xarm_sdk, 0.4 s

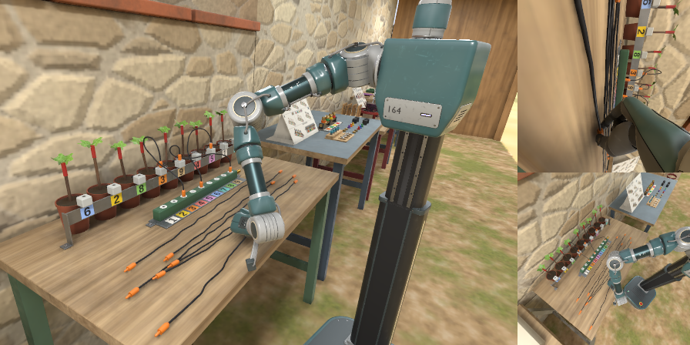R 306 -317 11, -74 -30 -60, 35 -93 4, 0, tips 14 37 124, 16 59 127, 6 44 71, -10 41 62, -21 40 56. Base. Camera 926 284 558, -68 -63 -37, -70 71 6
arm.set_servo_cartesian([306.3, -317.3, 11.5, 176.6, 52.9, 18.1])
arm.set_gripper_position(0)
arm.move_thumb(14.3, 37.1, 123.9)
arm.move_index(15.5, 58.8, 126.7)
arm.move_middle(6.3, 44.1, 70.6)
arm.move_ring(-9.9, 40.8, 62.0)
arm.move_little(-20.9, 39.9, 56.3)
base.move(0.0, 0.0, 0.0)

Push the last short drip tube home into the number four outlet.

arm.set_servo_cartesian([305.3, -318.8, 30.6, 177.2, 51.9, 17.8])
arm.move_thumb(16.1, 48.9, 120.2)
arm.move_index(18.4, 41.0, 120.6)
arm.move_middle(6.3, 44.1, 66.6)
arm.move_ring(-10.2, 41.2, 57.8)
arm.move_little(-21.2, 40.4, 53.7)
base.move(0.1, 0.1, 0.0)
